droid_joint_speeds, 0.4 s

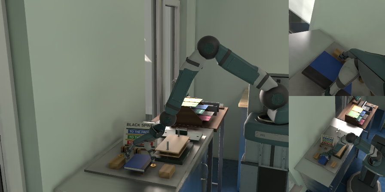R joints 73 48 110 -17 14, 247 -540 63, 16 -1 -99, 10 -99 3, 96, tips 15 -17 120, 21 110 122, 4 111 123. Torso joints 792. Base. Camera 1411 74 667, -87 -44 -22, -45 89 -2

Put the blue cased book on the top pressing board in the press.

[0.00, 0.05, -0.02, -0.03, 0.00, 0.00, 0.000, 0.000, 0.000, 0.000, 0.000, 0.000, 0.000, 0.000, 0.000, 0.000, 0.000, 0.000, 0.000]
